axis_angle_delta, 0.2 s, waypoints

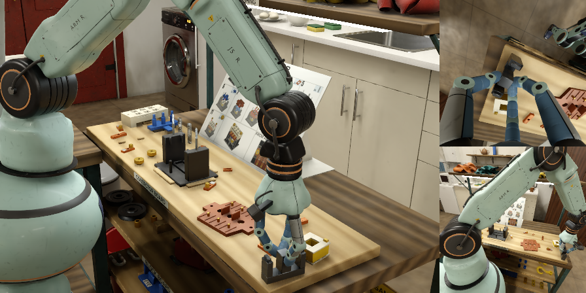R 265 -447 71, 0 0 -100, 12 99 0, 11, tips 0 -30 145, 5 2 146, -5 2 145. Base. Camera -238 -1069 589, 48 79 -37, 86 -52 0

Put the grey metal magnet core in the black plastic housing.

position: 0.0 0.0 0.7; rotation: -1.00 -0.05 0.02 0.1; gripper: 2.5; thumb: 0.0 2.4 -1.1; index: -2.9 -1.7 -2.7; middle: 2.9 -1.5 -2.6
